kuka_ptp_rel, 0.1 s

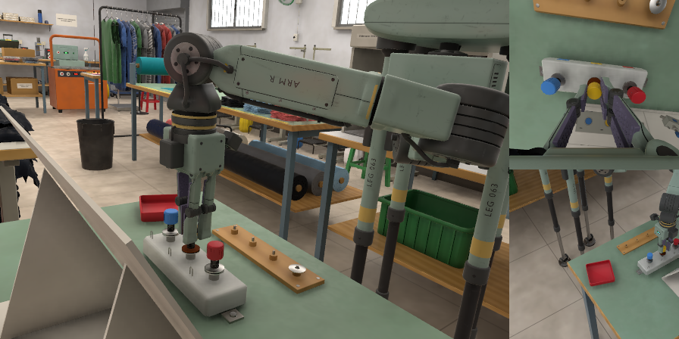R joints -27 102 81 93 77 98 122, 723 -184 888, 0 0 -100, 16 99 0, 21. Torso joints 579. Camera 1133 233 1143, -77 -58 -27, -61 79 7

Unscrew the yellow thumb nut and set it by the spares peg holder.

PTP_REL {A1 -0.08, A2 0.79, A3 0.73, A4 0.08, A5 -0.54, A6 -0.73, A7 -11.42}
GRIP(11.5)
